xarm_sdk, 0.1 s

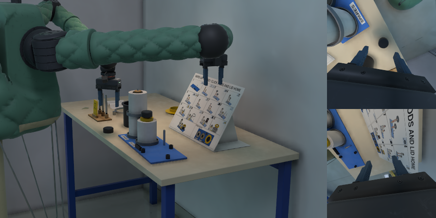R 801 -299 282, 0 0 -100, 95 -32 0, 58. L 543 131 145, 0 0 -100, -54 84 0, 72. Base. Camera -719 -1828 697, 61 75 -24, 78 -63 0
right.set_servo_cartesian([800.9, -299.2, 282.3, 179.9, 0.1, 71.3])
right.set_gripper_position(450)
left.set_servo_cartesian([542.5, 130.5, 144.6, 179.8, 0.0, -147.3])
left.set_gripper_position(556)
base.move(0.0, 0.0, 0.0)

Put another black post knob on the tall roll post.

right.set_servo_cartesian([801.4, -299.3, 282.0, 180.0, 0.0, 71.3])
left.set_servo_cartesian([547.4, 143.8, 98.6, 179.8, 0.2, -134.1])
